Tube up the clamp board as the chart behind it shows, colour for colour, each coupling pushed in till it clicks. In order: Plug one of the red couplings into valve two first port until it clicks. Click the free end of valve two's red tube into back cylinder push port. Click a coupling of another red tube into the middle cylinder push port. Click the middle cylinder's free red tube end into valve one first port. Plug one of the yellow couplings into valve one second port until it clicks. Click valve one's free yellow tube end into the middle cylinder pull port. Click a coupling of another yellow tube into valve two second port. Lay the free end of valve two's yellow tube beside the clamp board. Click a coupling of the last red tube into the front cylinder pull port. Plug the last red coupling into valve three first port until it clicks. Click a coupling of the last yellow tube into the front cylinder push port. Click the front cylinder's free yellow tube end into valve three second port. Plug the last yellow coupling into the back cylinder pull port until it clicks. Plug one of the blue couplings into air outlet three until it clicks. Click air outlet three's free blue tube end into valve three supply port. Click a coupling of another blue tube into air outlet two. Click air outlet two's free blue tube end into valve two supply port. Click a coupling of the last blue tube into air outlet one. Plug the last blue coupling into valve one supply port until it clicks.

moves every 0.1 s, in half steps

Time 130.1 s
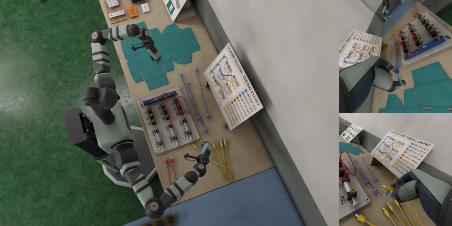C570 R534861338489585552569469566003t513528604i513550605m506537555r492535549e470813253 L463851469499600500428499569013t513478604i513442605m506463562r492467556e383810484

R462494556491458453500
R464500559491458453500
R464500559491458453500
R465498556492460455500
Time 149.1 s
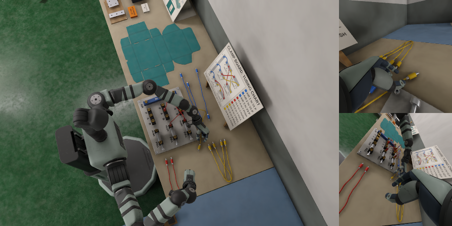C570 R509851291500600500512500599013t513521605i513558606m505537562r492534555e455805228 L533891351481576438404500529013t513478604i513442605m506463562r492467556e455833416

L484510458503498498500
L486522464503498498500
L490528478
L496524493
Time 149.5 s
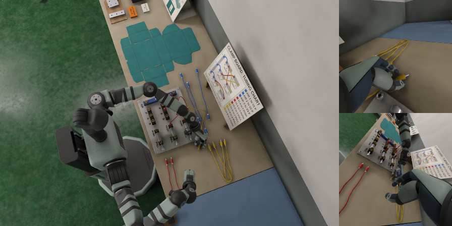C570 R509851291500600500512500599013t513521605i513558606m505537562r492534555e455805228 L530896343483577439404500527013t513478604i513442605m506463562r492467556e456835413

L498512501
L497502502500500500500
hold
L497502502i500501500
Lt499499500
L497504502t499496500i500505500
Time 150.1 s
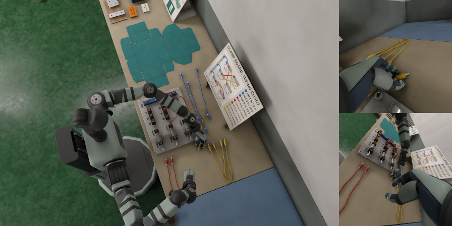C570 R509851291500600500512500599013t513521605i513558606m505537562r492534555e455805228 L531897343483577439404501527013t513478604i513443605m506463562r492467556e456836412

L497506502
Lt499495500i500505500
Lt499496500i500506500
Lt499496500i500506500
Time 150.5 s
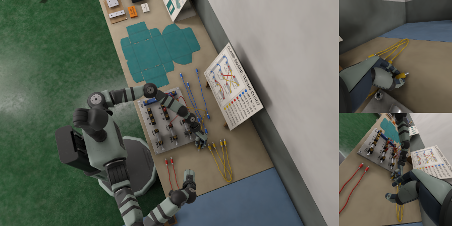C570 R509851291500600500512500599013t513521605i513558606m505537562r492534555e455805228 L531897343483577439404501527007t513474605i513446606m506463562r492467556e456836412

Lt499495500i500507500
Lt499495500i501508499
Lt500499500
Lt500495498i501509497r500500499
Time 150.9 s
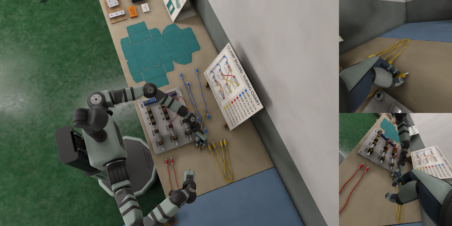C570 R509851291500600500512500599013t513521605i513558606m505537562r492534555e455805228 L531897343484577439404501527004t514472605i513449607m506463562r492467556e456836412

L494508502t500490496i502513495m500500497r500500498
Lt500486495i502516494r500500497
hold
L494504502m500500497r500500498
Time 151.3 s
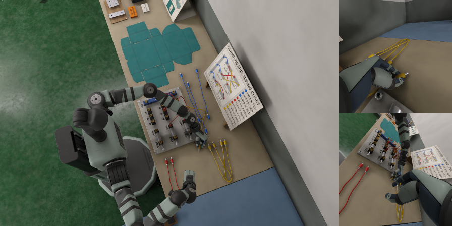C570 R509851291500600500512500599013t513521605i513558606m505537562r492534555e455805228 L531897343483577439404501527003t513472604i513451606m506463559r492467553e456836412

L494486502r500500498
L494464502e500482507
L489432505505506492500t501489497i502512496m500500497r500500498e497462521
L478414507512514482500t501493498i501508497r500500498
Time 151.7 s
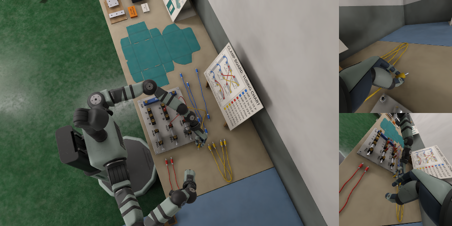C570 R510851291500600500512500599013t513521605i513558606m505537562r492534555e455805228 L530890343484579440404502529003t513472604i513451606m506463557r492467551e455831415

L471412507519524471500i501507498
L467420507524532463500t501492497i501508497m500500498r500499498
L468432506526534459500t501493498i501507498
L471446507528534458500m499500500
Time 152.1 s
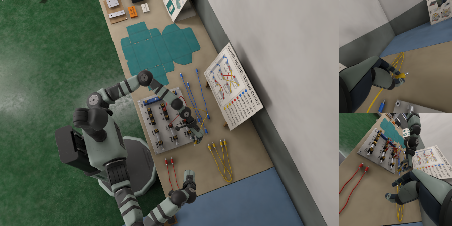C570 R509851291500600500512500599013t513521605i513558606m505537562r492534555e455805228 L523872345497592460418521553003t513472604i513450606m506463554r492466549e452815421

L471454507527534456500m500500501r500499500
L470460505528536458500e480458513
L467466507528536458500
L465472509528534458500
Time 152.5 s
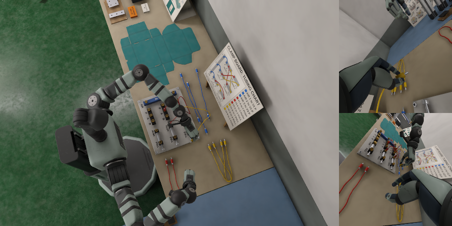C570 R509851291500600500512500599013t513521605i513558606m505537562r492534555e455805228 L518865347517596476440530575003t513472604i513450606m506463555r492465549e447805424

L463476510528534458500
L459482510528534458500
L456488512528534458500
L454494513526534459500
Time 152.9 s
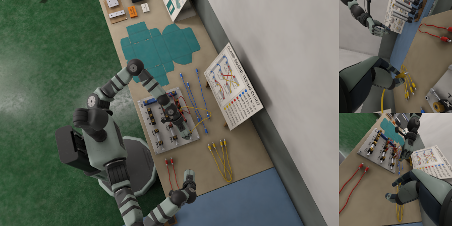C570 R509851291500600500512500599013t513521605i513558606m505537562r492534555e455805228 L511861349543590488471526592003t513472604i513450606m506463555r492465549e441796428

L450500516526536459500e476488525
L444506517528536458500
L437516520528534458500
L433528522526532459500
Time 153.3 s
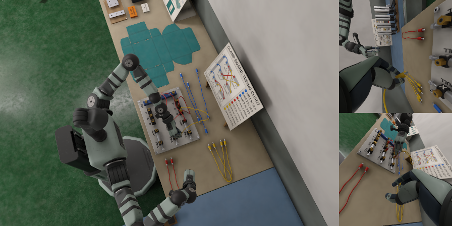C570 R509851291500600500512500599013t513521605i513558606m505537562r492534555e455805228 L498863354569572490506508600003t513472604i513450606m506463555r492465549e435794433

L441546519521526467500
L459556515515518479500
L478552507507510488500
L491540504
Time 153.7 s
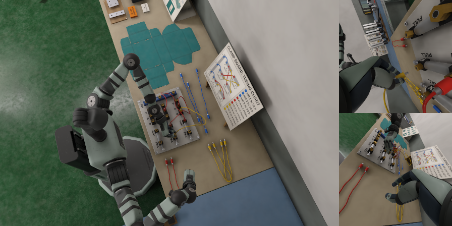C570 R509851291500600500512500599013t513521605i513558606m505537562r492534555e455805228 L491874356577562488518497598003t513472604i513450606m506463555r492465549e435799438

L494522502
L497506502
hold
L498498501
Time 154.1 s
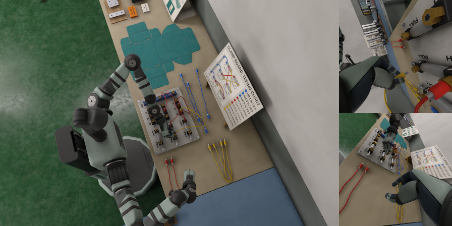C570 R509851291500600500512500599013t513521605i513558606m505537562r492534555e455805228 L491876356577562488518497598003t513472604i513450606m506463555r492465549e436802438

hold
hold
hold
L496508501500500493500
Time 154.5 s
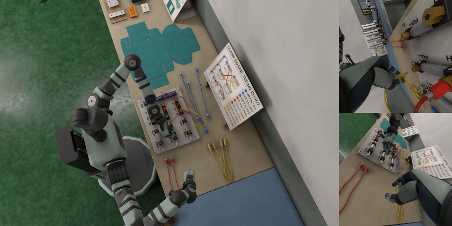C570 R509851291500600500512500599013t513521605i513558606m505537562r492534555e455805228 L491876356578562488518497598003t513472604i513450606m506463555r492465549e436802438

L494514502498500487500
L495516503497500488500
L497514502e502530511
L498510501
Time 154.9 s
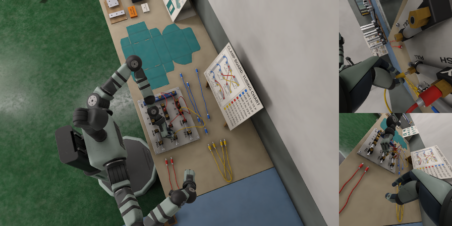C570 R509851291500600500512500599013t513521605i513558606m505537562r492534555e455805228 L491879356581557487518497598003t513472604i513450606m506463555r492465549e436808440

L498508501499500498500
L497506499
L497506502
hold
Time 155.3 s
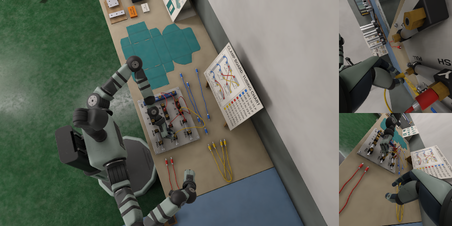C570 R509851291500600500512500599013t513521605i513558606m505537562r492534555e455805228 L491880356582556487518498598003t513472604i513450606m506463555r492465549e437810441

Lt502492498i501508498
L498502501t502491497i501509497
Lt502489497i502511497m500500499r500499499
Lt502488497i502512496
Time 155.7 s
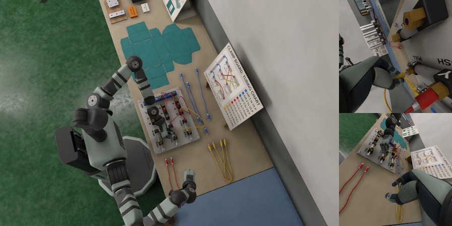C570 R509851291500600500512500599013t513521605i513558606m505537562r492534555e455805228 L491880356582556487518498598003t513472604i513450606m506463555r492465549e437810441

L497502502500504500500t503485495i503515494m500500498
L498504504500512500500t503481493i503520492r500500499
L499506506501520502500m500499499
L498508508501522502500
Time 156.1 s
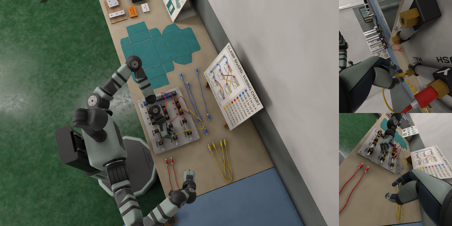C570 R509851291500600500512500599013t513521605i513558606m505537562r492534555e455805228 L490881356580556479526498596000t512470604i522451606m506463553r492464547e436810441

L500510512502522499500t504483493i495521490
L504512514502522499500t507484494i493521490
L506510513502518499500
L505508508501510502500t512484494i500521491
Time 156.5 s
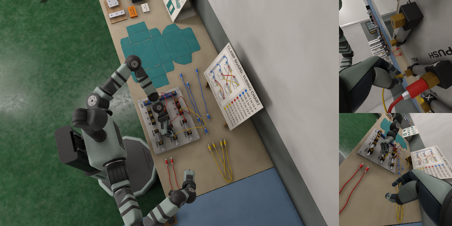C570 R509851291500600500512500599013t513521605i513558606m505537562r492534555e455805229 L490882357576555467541498591001t509469604i515451606m506462553r492464547e435810442

L503506505t511482493i502520492
Li503518492
L498504501502500499500t503483493i503517493
Lt495490496i502513494
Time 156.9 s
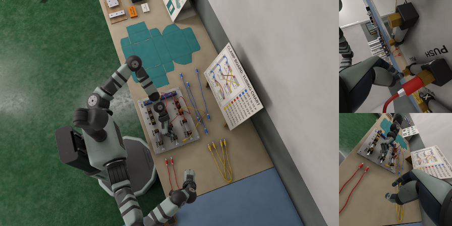C570 R509851291500600500512500599013t513521605i513558606m505537562r492534555e455805229 L491883357576556466543497590000t520463602i514458604m506462553r492464547e436810442

Lt495490496
Lt493505503i500497502m499502509r500502508
Lt494501502i499501501
Li498502500
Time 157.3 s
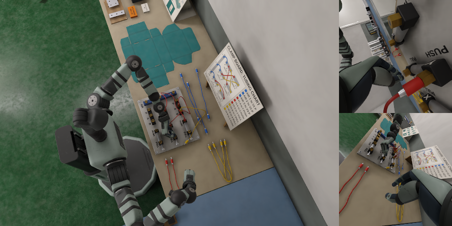C570 R509851291500600500512500599013t513521605i513558606m505537562r492534555e455805228 L491883357576556466543497590000t515466605i515455606m505464561r492466554e436810442

Lt497503500i499498500
Lt499506500i499493500r500500501
Lt499509500i499490500
Lt500510500i499489500
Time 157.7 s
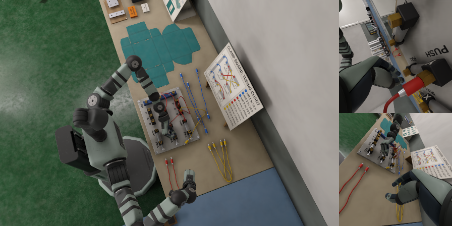C570 R509851291500600500512500599013t513521605i513558606m505537562r492534555e455805228 L491883357576556466543497590004t513472605i514449606m505464562r492466555e436810442

Lt500508500
hold
hold
hold
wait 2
